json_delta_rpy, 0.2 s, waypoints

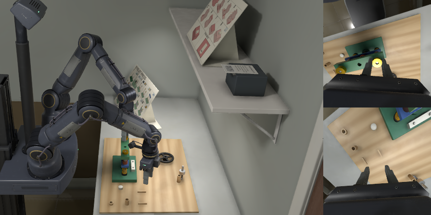R 507 -218 112, 0 0 -100, 41 91 0, 45. L 408 32 165, 0 1 -100, 35 94 1, 26. Base. Camera 354 -1588 1190, 12 88 -47, 99 -9 8

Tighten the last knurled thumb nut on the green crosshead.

{"right": {"position": {"x": -0.1, "y": -0.1, "z": -0.3}, "rotation": {"roll": 0.0, "pitch": 0.1, "yaw": -0.4}}, "left": {"position": {"x": -0.1, "y": -0.6, "z": -0.2}, "rotation": {"roll": 0.0, "pitch": 0.1, "yaw": -29.1}, "grip": 0.00}, "base": {"forward": 0.7, "left": 0.4, "turn_left": 0.0}}
